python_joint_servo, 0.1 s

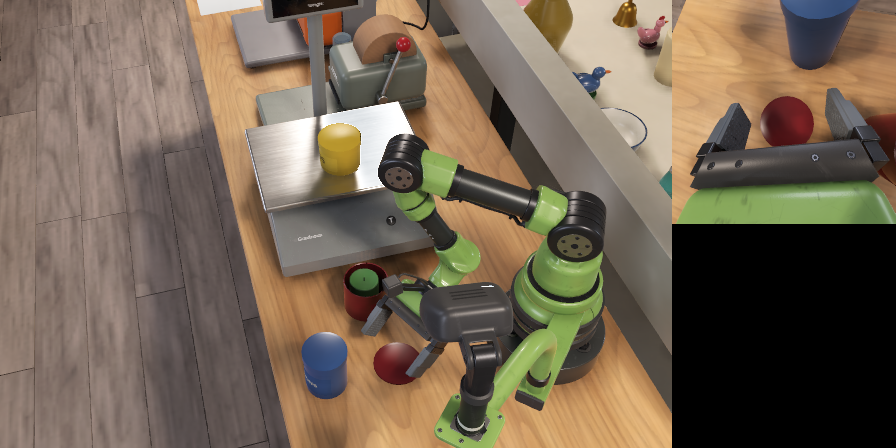R joints -14 71 144 112 87 -55, 197 167 46, 25 73 -64, 94 -33 0, 94. Camera -105 795 1093, 36 -57 -73, -86 -51 -3
arm.servo_j([-0.245, 1.231, 2.515, 1.959, 1.526, -0.964])
arm.gripper.move(0.094)

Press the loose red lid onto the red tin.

arm.servo_j([-0.254, 1.284, 2.496, 1.963, 1.556, -0.992])
